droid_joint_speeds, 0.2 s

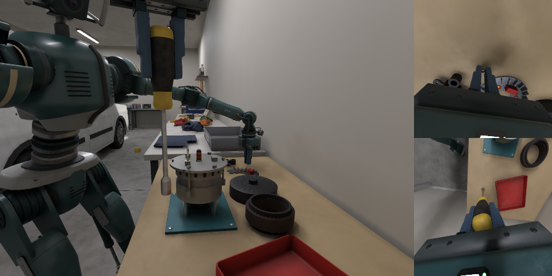R joints 117 49 -96 91 -71 104 -88, 469 -261 364, -1 1 -100, 76 66 0, 29. L joints 75 46 -95 50 -88 71 42, 558 436 30, 0 1 -100, 61 -79 0, 9. Torso joints 399. Base. Camera 595 -518 327, -24 95 -19, 97 24 0

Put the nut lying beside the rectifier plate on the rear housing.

[0.00, -0.01, 0.00, -0.01, 0.00, 0.00, -0.01, 1.00, 0.27, 0.35, -0.05, 1.15, -0.20, 0.19, 1.17, 1.00, 0.000, 0.000, 0.000, 0.00]
